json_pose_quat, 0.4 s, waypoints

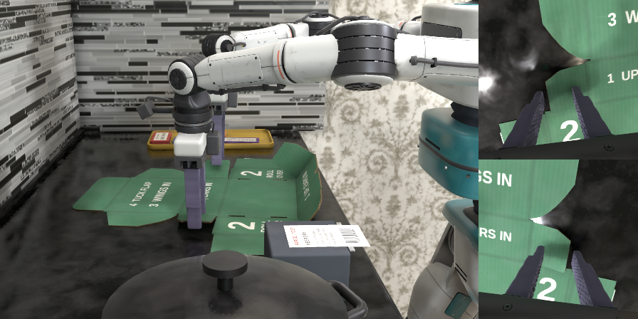R 562 -235 906, 2 9 -100, -10 -99 -9, 45. L 595 102 898, -1 -10 -100, -10 -99 10, 45. Base. Camera 539 1078 1291, -2 -96 -28, -100 2 0
{"right": {"position": [0.562, -0.235, 0.906], "rotation": [0.047, -0.998, 0.048, -0.006], "gripper": 0.045}, "left": {"position": [0.595, 0.102, 0.898], "rotation": [0.049, 0.998, -0.049, -0.002], "gripper": 0.045}, "base": [0.000, 0.000, 0.000]}

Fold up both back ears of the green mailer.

{"right": {"position": [0.564, -0.220, 0.904], "rotation": [0.039, -0.998, 0.049, -0.003]}, "left": {"position": [0.595, 0.085, 0.901], "rotation": [0.040, 0.998, -0.048, -0.002]}}
